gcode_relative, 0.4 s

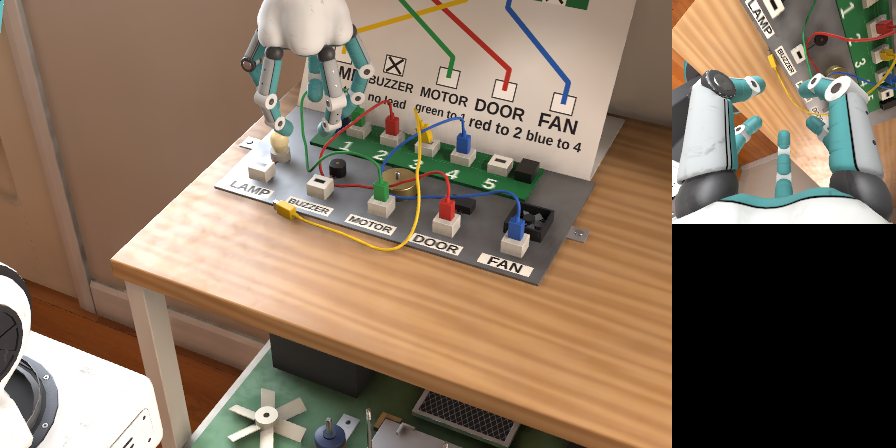R 566 -31 980, -1 0 -100, 5 -100 0, 64, tips 0 -47 147, 38 -12 147, 22 31 147, -21 29 147, -36 -11 147. Base. Camera -264 -532 1583, 68 39 -62, 47 -88 -4

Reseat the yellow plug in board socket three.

G91 G1 X45.1 Y-20.4 Z-20.1 A2.2 B-3.6 C-33.9 S40.6
M100 (thumb) 0.0 13.4 0.0
M100 (index) -7.3 2.6 -0.8
M100 (middle) -3.8 -5.2 0.2
M100 (ring) 2.8 -3.9 0.2
M100 (little) 6.1 1.9 0.2
